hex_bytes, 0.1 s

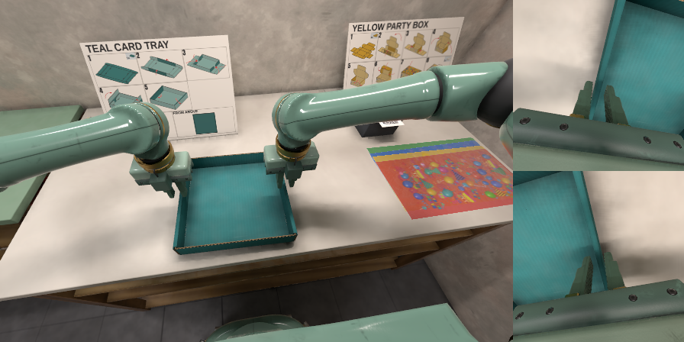R 74 439 295, 1 100 0, 99 -1 12, 20. L -196 438 266, 0 100 1, 99 0 12, 20. Base. Head -8 53. Camera 1292, 0 80 60, 100 0 0

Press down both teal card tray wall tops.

8037F382C800800800FFF80180C82B800800800FFF800800800800800
